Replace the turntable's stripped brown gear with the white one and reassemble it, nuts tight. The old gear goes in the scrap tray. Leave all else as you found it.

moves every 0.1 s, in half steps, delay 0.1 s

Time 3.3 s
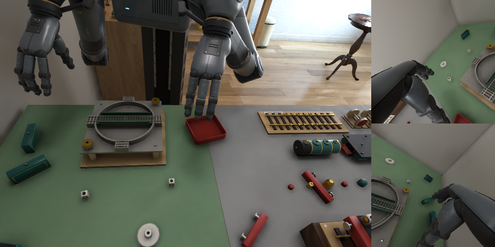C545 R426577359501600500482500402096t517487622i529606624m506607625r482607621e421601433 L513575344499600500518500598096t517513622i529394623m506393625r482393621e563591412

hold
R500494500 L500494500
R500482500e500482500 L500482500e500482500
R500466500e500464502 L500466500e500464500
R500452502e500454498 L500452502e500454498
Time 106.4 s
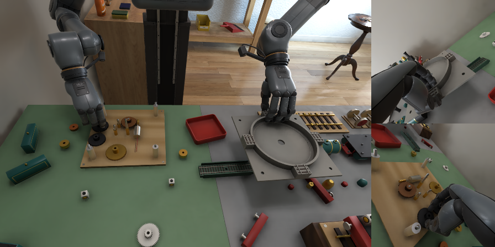C545 R443615359500600501552501415010t517528623i525565625m506544574r487540566e391574459 L567596356503597476489524596020t516474623i525438625m506438624r486433621e619519453

R500444500m500500501e495498492
R506444502500506500500e501502492
R514460503500516500500e512510497
R523478506500530500500e528524502
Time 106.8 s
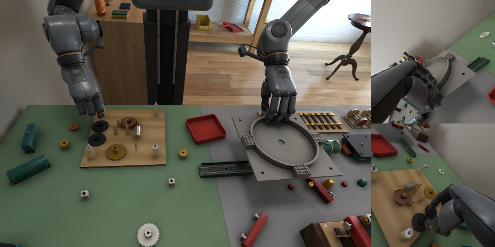C545 R443605359500600500549500413010t517528623i525565625m506544575r487540567e390573458 L567596356503597476489524596020t516474623i525438625m506438624r486433621e619518453

R529488508500546500500
R535494510500560500500
R541496511500570502500
R545500513500574502500
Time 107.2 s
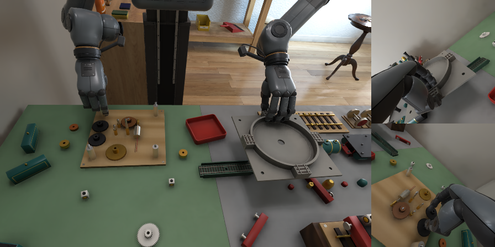C545 R450602361500600501514500401010t517528623i525565625m506544575r487540567e399580458 L567596356503597476489524596020t516474623i525438625m506438624r486433621e619519453

R547502513498576502500
R545504511498572502500
R539506509500566502500e580522474
R531510508500554502500e548512467
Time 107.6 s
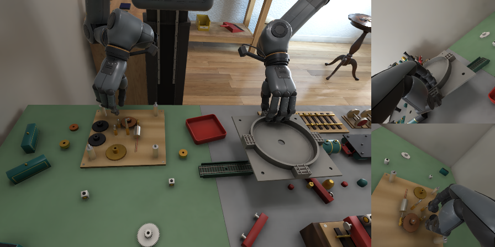C545 R459603363500600500460500408010t517528623i525565625m506544575r487540567e419589456 L567596356503597476489524596020t516474623i525438625m506438624r486433621e619519453

R523516506500538500500e524506472
R514520505500522500500
R506522504
R500518502500502500500
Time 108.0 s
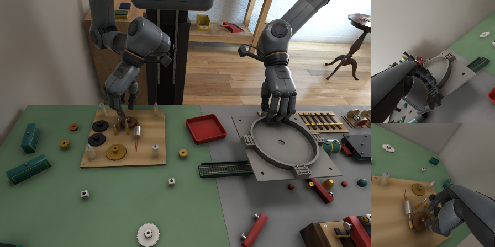C545 R464606364500600500438500421010t517528623i525565625m506544575r487540567e427590451 L567596356503597476489524596020t516474623i525438625m506438624r486433621e619519453

R498514502
R498510500
hold
hold
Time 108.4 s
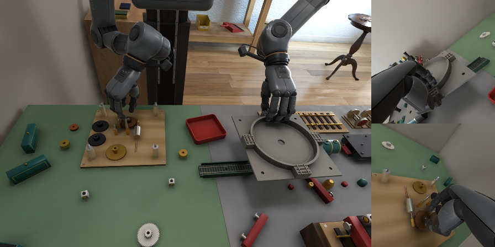C545 R464609364500600500438500422010t517528623i525565625m506544575r487540567e427590452 L567596356502597476489524596020t516474623i525438625m506438624r486433621e619519453

hold
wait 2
R500516502
R500532502t500502501i500496500
R498532502t500504501i500494500
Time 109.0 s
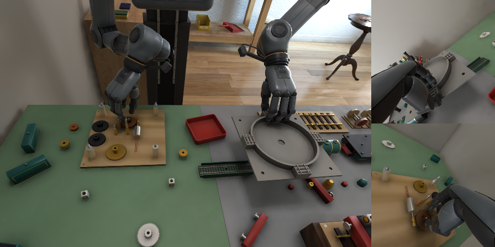C545 R464611365500600500438500422010t517528623i525565625m506544575r487540567e426590452 L567596356502597476489524596020t516474623i525438625m506438624r486433621e619518453

R498522502t500505500i500494500
Rt500506500i500494500
Rt500506499i500499499
Rt500504499i499495498
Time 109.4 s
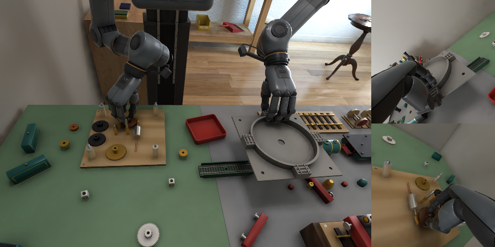C545 R464615365500600500438500422003t517532624i525560626m506544575r487540567e426590454 L567596356503597476489524596020t516474623i525438625m506438624r486433621e619518453

Rt501507497i499491496m500500497r500500498
Rt502510497i499487496r500500497
Rm500500497
Rt502510497i499489496m500500497r500500497
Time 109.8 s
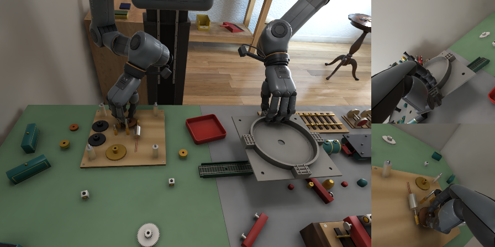C545 R464615365500600500438500422001t516533623i525558625m506544572r487540565e426590454 L567596356503597476489524596020t516474623i525438625m506438624r486433621e619519453

Rm500500497r500500497
R500490500m500500497
R500474500m500500497r500500497
R500454500t502508498i499491497m500500497
R502440500t502505499i499494498m500500497r500500497e508504477
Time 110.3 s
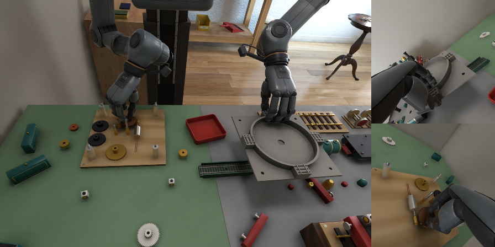C545 R464613365500600500438500422001t516533623i524558625m506544568r487540561e426590453 L567596356503597476489524596020t516474623i525438625m506438624r486433621e619519453

R502428500t502504499i499495498m500501498r500501499e512504467
R502424500500498500500m500501500
R514442499500490500500m500500501
R532464500502478500500t502505499r500501501
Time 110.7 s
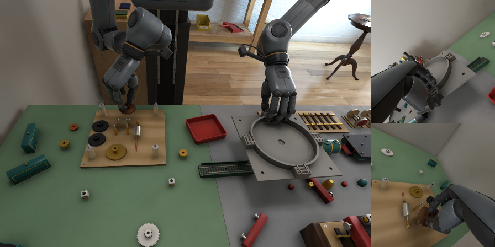C545 R464598365500600500438500421003t516532624i525558625m506544566r487541559e429591448 L567596356502597476489524596020t516474623i525438625m506438624r486433621e619519453

R554480498502460500500m500500501
R574488499500446500500r500500501
R592492500500434500500t502506499
R604494499500426500500t502507498i500494498e495496458
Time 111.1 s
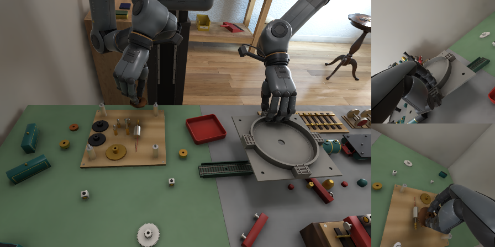C545 R475593364500600500462500407003t517532624i525558625m506544567r487542560e430591442 L567596356503597476489524596020t516474623i525438625m506438624r486433621e619519453

R612498498500422498500t501508498i499493498m500500499r500500499e496494448
R616502498502422498500t501509497i499492497m500500498r500501498e498490436
R614504498502422498500t501510497i499490497m500500497e503486432
R610504496502424498500t502511497i499489496r500501498e503480428
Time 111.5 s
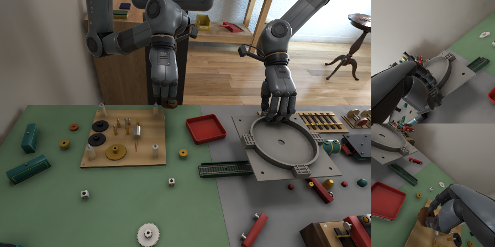C545 R499592364499600500518500402002t516533623i525558625m506544566r487542559e430590431 L567596356503597476489524596020t516474623i525438625m506438624r486433621e619519453

R598506497502430496500t503510497e507480435
R582510496502440496500
R562518498500454496500r500500499
R542524499500468496500
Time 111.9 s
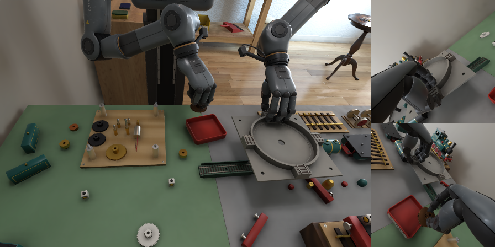C545 R520594363499600500564501423002t516533623i524558625m506544564r486543557e432586417 L567596356503597476489524596020t516474623i525438625m506438624r486433621e619519453

R520536503500484498500
R504544502
R498542500t503508498i499491497m500501499
R498530500t503505499i500494498m500501500
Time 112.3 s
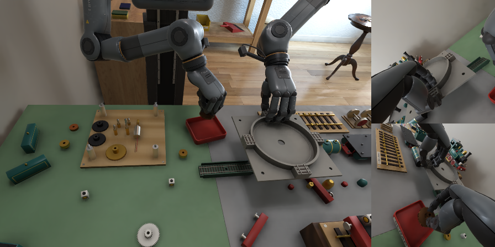C545 R526601363500600500575500434002t516533623i524558625m506544564r486543556e432585416 L567596356502597476489524596020t516474623i525438625m506438624r486433621e619519453

R498516502t502504499i499495498m500500501r500500502
Rm500499503r500499502
Rr500499503
R500498500
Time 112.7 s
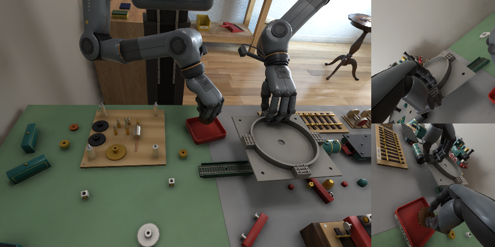C545 R526605363500600500575500434003t517532623i524558625m506545565r487542558e431586417 L567596356502597476489524596020t516474623i525438625m506438624r486433621e619519453

hold
hold
R512502499
R520510499
R514536499
